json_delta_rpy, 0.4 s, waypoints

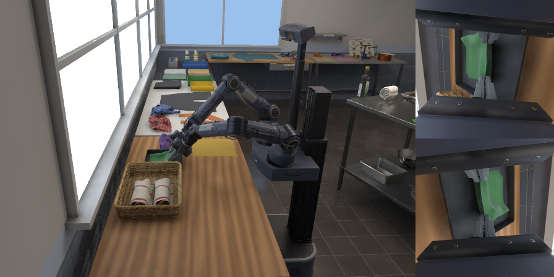R 672 -22 46, 63 12 -77, 77 -1 63, 2. L 670 70 47, 63 -13 -76, -77 1 -64, 2. Base. Camera 616 1813 905, -8 -92 -39, -100 8 2

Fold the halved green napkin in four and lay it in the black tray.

{"right": {"position": {"x": -18.8, "y": 0.4, "z": -14.0}, "rotation": {"roll": -0.3, "pitch": -0.5, "yaw": 0.0}}, "left": {"position": {"x": -18.5, "y": 0.0, "z": -14.2}, "rotation": {"roll": 0.1, "pitch": -0.6, "yaw": 0.0}, "grip": 0.03}}
